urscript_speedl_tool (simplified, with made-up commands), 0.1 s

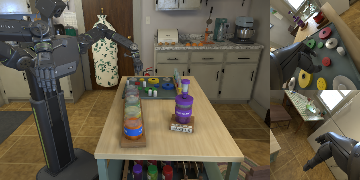R -312 262 688, 0 100 0, 32 0 -95, 81, tips 13 -10 103, 18 89 104, 3 90 105, -11 90 102, -24 88 86. L 4 494 1497, 1 100 0, -34 0 94, 22, tips 12 -15 104, 12 -64 106, 5 -37 62, -8 -34 55, -18 -33 50. Base. Camera 1447, -1 39 92, 100 2 0

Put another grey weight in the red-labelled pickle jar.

right: speedl(in_tool([0.000, 0.000, 0.000, 0.00, 0.00, 0.00]), a=5)
right: rq_move(0)
right: set_thumb([0.000, 0.000, 0.000])
right: set_index([0.000, 0.000, 0.000])
right: set_middle([0.000, 0.000, 0.000])
right: set_ring([0.000, 0.000, 0.000])
right: set_little([0.000, 0.000, 0.000])
left: speedl(in_tool([0.016, 0.180, 0.059, -0.04, 0.02, -0.05]), a=5)
left: rq_move(185)
left: set_thumb([0.000, 0.000, 0.000])
left: set_index([0.000, 0.000, 0.000])
left: set_middle([0.000, 0.000, 0.000])
left: set_ring([0.000, 0.000, 0.000])
left: set_little([0.000, 0.000, 0.000])
set_base([0.000, 0.000, 0.00])
